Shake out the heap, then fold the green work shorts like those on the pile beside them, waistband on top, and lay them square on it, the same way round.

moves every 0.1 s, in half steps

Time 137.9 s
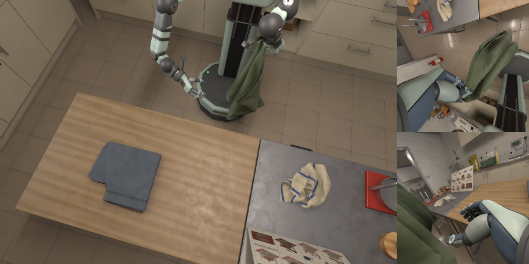C568 R517745406594534502502500400056t512505605i517574606m503573605r489574602e477682470 L574678414494562578427444539000t518462604i519454607m504468602r490462602e598621455

hold
hold
hold
hold
hold
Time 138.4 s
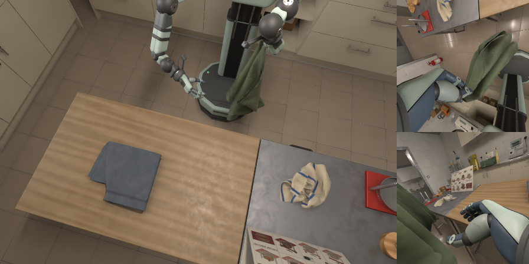C568 R517745406594534502502500400056t512505605i517574606m503573605r489574602e477682470 L574678414494562578427444539000t518462604i519454607m504468602r490462602e598621455

hold
hold
hold
hold
hold
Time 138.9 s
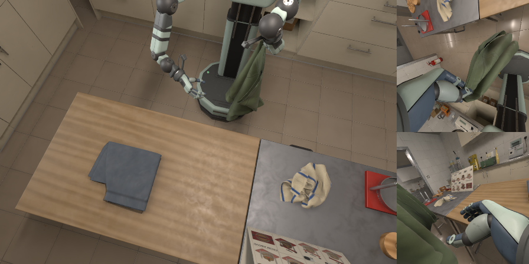C568 R517745406594534502502500400056t512505605i517574606m503573605r489574602e477682470 L574678414494562578427444539000t518462604i519454607m504468602r490462602e598621455

hold
hold
hold
hold
hold
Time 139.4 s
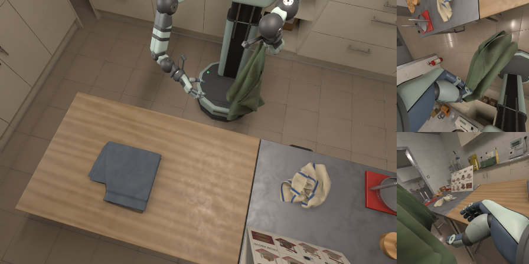C568 R517745406594534502502500400056t512505605i517574606m503573605r489574602e477682470 L574678414494562578427444539000t518462604i519454607m504468602r490462602e598621455

hold
hold
hold
hold
hold
hold
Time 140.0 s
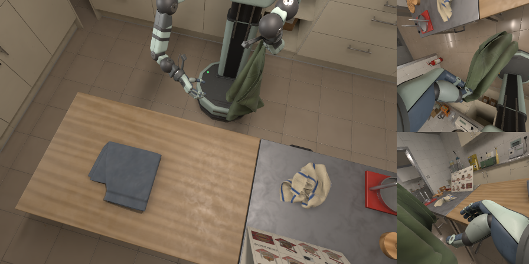C568 R517745406594534502502500400056t512505605i517574606m503573605r489574602e477682470 L574678414494562578427444539000t518462604i519454607m504468602r490462602e598621455

R527502491t500498500i500501500m500499500
R552506480500502500500t500502500i500498500m500497500r500497500
R561506476i500497500
R558506477500502500500 L506498501
R558506477t500499500i500502500
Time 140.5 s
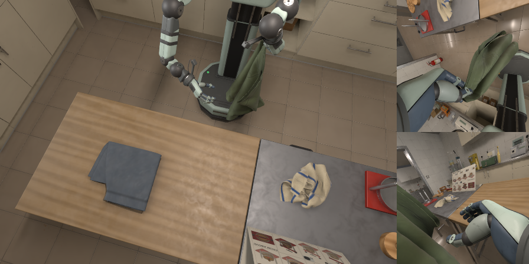C568 R530747400594534501501500400052t513507605i517571606m503571605r489571602e483683466 L574678414493562578427444539000t518462604i519454607m504468602r490462602e598621455

R557508479500502500500t500506500i500497500m500498500
R557508479500502500500t500499500i500500499m501500500
R556506478499504502500t500499500i500501500
R555506479t500499500i501500500m500501500
R553508483500502500500i500499500
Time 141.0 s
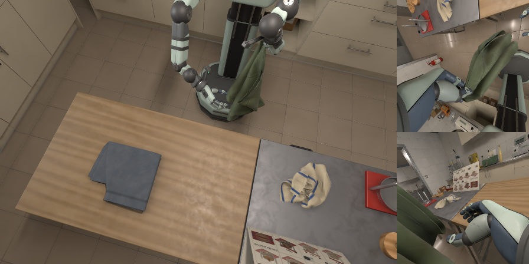C568 R545750393594534499499500400051t512507605i518572606m504570605r489571602e492686462 L574678414494562578427444539000t518462604i519454607m504468602r490462602e598621455

R547508489
R541508494
R535510500
R534508502
R533508504
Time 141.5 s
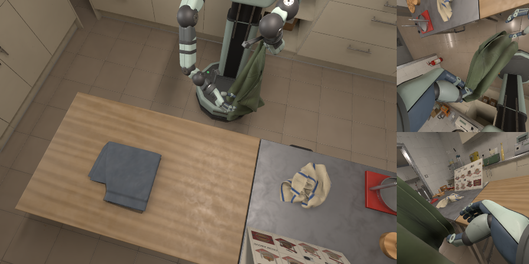C568 R556753391594534498498500400050t513508605i517570605m503570605r489571602e499690460 L574678414494562578427444539000t518462604i519454607m504468602r490462602e598621455

R533510504
R533510504
R533508504
R532508501
R531508503
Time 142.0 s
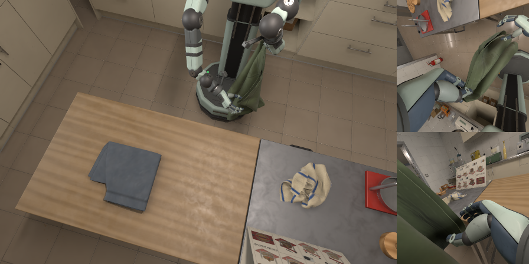C568 R564756391594534498498500400050t513508605i517570605m503570605r489571602e503692459 L574678414493562578427444539000t518462604i519454607m504468602r490462602e598621455

R518504504
hold
R501498503
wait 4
R498498503
hold
hold
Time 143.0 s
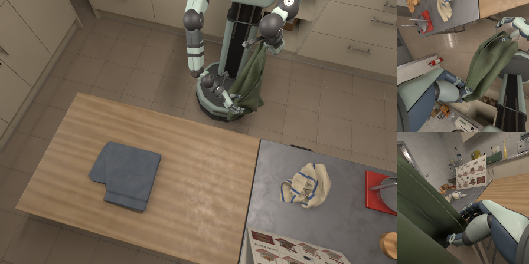C568 R565757391594534498498500400050t513508605i517570605m503570605r489571602e505693459 L574678414493562578427444539000t518462604i519454607m504468602r490462602e598621455

hold
Ri500496500m500496500r500497500
Rt500502500i500495500m500495500r500495500
Ri500495500m500495500
Rt500503500i500495500m500495500r500495500
Ri500495500m500495500r500495500
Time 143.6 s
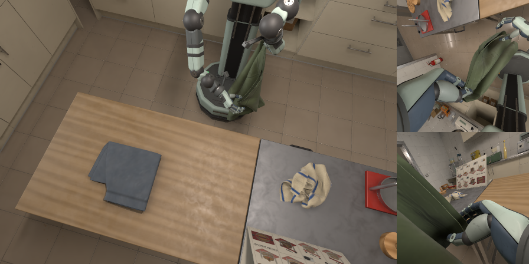C568 R565757391594534498498500400043t513509605i517565605m503565605r489566602e505693459 L574678414493562578427444539000t518462604i519454607m504468602r490462602e598621455

Rt500503500i500495500m500495500r500495500
Rt500503500i500495500m500495500r500494500
Rt500504500i500495500m500494500r500494500
Rt500505500i500495500m500494500r500494500
Rt500506500i500495500m500494500r500494500
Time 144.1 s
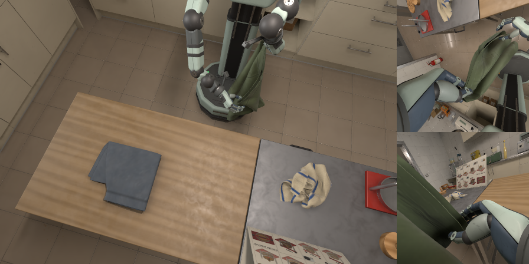C568 R565757391594534498498500400030t513514605i517557605m503556606r489557603e505693459 L574678414493562578427444539000t518462604i519454607m504468602r490462602e598621455

Rt500507500i500495500m500494500r500494500
Rt500507500i500495500m500494500r500494500
Rt500507500i500495500m500494500r500494500
Rt500507500i500495500m500494500r500494500
Rt500507500i500494500m500494500r500494500
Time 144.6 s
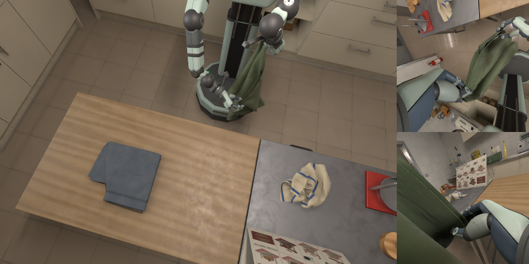C568 R565757391594534498498500400012t513524605i517549606m503547606r489548603e505693459 L574678414493562578427444539000t518462604i519454607m504468602r490462602e598621455

Rt500507500i500494500m500494500r500494499
Rt500507499i500494499m500494499r500494499
Rt500508499i500494499m500494499r500494500
Rt500508499i500494499
Rt500503499r500497500
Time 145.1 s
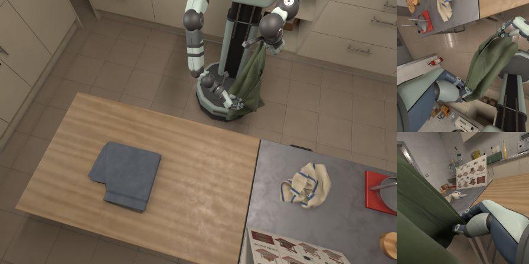C568 R565757391594534498498500400001t513529606i518544606m503541606r489540603e505693459 L574678414493562578427444539000t518462604i519454607m504468602r490462602e598621455

Rt501513496i500493498m501495498
Rt503531487i498484493m501490495
Rt506544474i497477487m502486492
Rt507547468i496474484m501484489
Rm500483489
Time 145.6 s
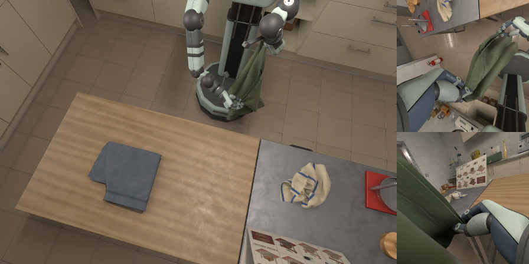C568 R565757391594534498498500400000t513530606i518542605m504541607r489538602e505693459 L574678414493562578427444539000t518462604i519454607m504468602r490462602e598621455

hold
Rt507545469
hold
hold
hold
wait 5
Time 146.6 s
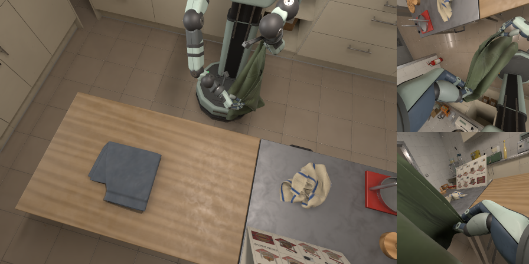C568 R565757391594534498498500400000t513531605i518543606m503541606r489538602e505693459 L574678414493562578427444539000t518462604i519454607m504468602r490462602e598621455

hold
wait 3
R490484505500502507500 L505500499498502511500
R478472510502502515500 L510502495496506521500
R475470510503502518500 L514502492496506526500
R472474511503502518500 L514504492494506525500
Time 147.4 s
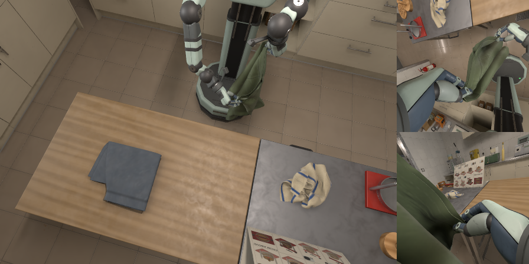C568 R560752392590544497496501400000t513531605i518543606m503541606r489538602e502682457 L576679412487563577437435542000t517462604i519454607m504468602r490462602e602619454

R469478509501502517500 L512504491493508524500
R467478508501502517500 L510504492491508523500
R467478508503502518500 L509502494489508522500
R468476511503502518500 L511502493490508520500
R467476513501504517500 L511502493490508520500
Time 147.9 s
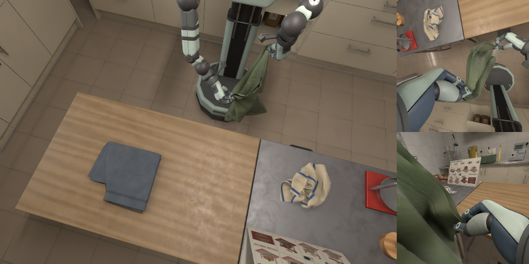C568 R551747394581558496493503400000t513531605i518543606m503541606r489538602e499666457 L578680409480565573455427552000t517462604i519454607m504468602r490462602e608615456

R466476510501504517500 L511502493489508519500
R464474509503502518500 L511502493485510517500
R463470510503502518500 L510504492485510517500
R463470515501502517500 L510502492486510515500
R463468515501502517500 L510502492484510514500
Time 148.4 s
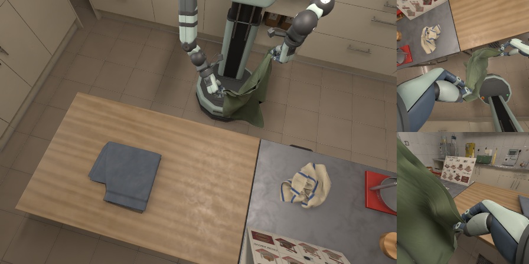C568 R540740397570571495490503401000t513531605i518543606m503541606r489538602e499650460 L580682405475571567472429565000t517462604i519454607m504468602r490462602e611612459

R464464513503502518500 L510502492483510513500
R466462514503502518500 L509502494484510511500
R466460514503502518500 L509502494483510508500
R467458515501502517500 L510502495481510507500
R469456516501504517500 L509502494481510507500
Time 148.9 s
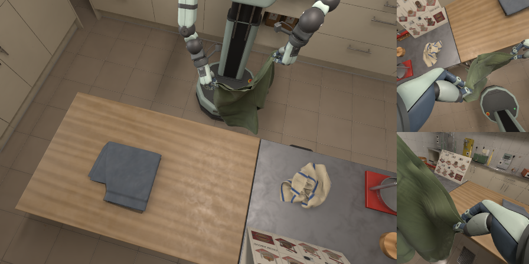C568 R530730400557582495487503401000t513531605i518543606m503541606r489538602e501635466 L583683402475578557485439578000t517462604i519454607m504468602r490462602e609610463

R471456517503504518500 L510500492481512507500m501505496
R473454517503502518500 L510502492481512505500
R477452514501502517500 L510504492481512505500
R477452514501502517500 L509502494480512502500
R480452514503502518500 L509500494478510501500
